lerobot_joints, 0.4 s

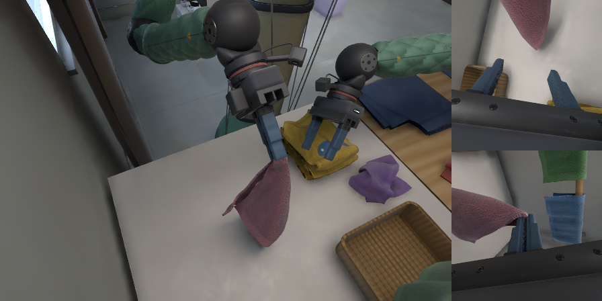R joints 25 22 -30 116 25 -66 -78, 804 -52 372, 73 43 -53, 46 27 85, 2. L joints 42 45 -77 122 8 -61 14, 673 76 208, 70 -27 -66, -71 -42 -57, 70. Torso joints 935. Base. Camera 1041 -117 716, -56 -4 -83, -10 99 2
{"right_j1.pos": 25.2, "right_j2.pos": 22.2, "right_j3.pos": -30.1, "right_j4.pos": 116.2, "right_j5.pos": 24.8, "right_j6.pos": -66.1, "right_j7.pos": -77.6, "right_grip.pos": 2, "left_j1.pos": 41.8, "left_j2.pos": 45.2, "left_j3.pos": -76.5, "left_j4.pos": 122.0, "left_j5.pos": 7.9, "left_j6.pos": -61.4, "left_j7.pos": 14.1, "left_grip.pos": 64, "t1.pos": 935.5, "forward.pos": 0.0, "left.pos": 0.0, "turn_left.pos": 0.0}

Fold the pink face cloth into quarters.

{"right_j1.pos": 25.1, "right_j2.pos": 22.2, "right_j3.pos": -30.1, "right_j4.pos": 116.3, "right_j5.pos": 24.7, "right_j6.pos": -66.0, "right_j7.pos": -77.7, "right_grip.pos": 0, "left_j1.pos": 41.8, "left_j2.pos": 45.2, "left_j3.pos": -76.5, "left_j4.pos": 122.0, "left_j5.pos": 7.9, "left_j6.pos": -61.4, "left_j7.pos": 14.1, "left_grip.pos": 64, "t1.pos": 935.5, "forward.pos": 0.0, "left.pos": 0.0, "turn_left.pos": 0.0}
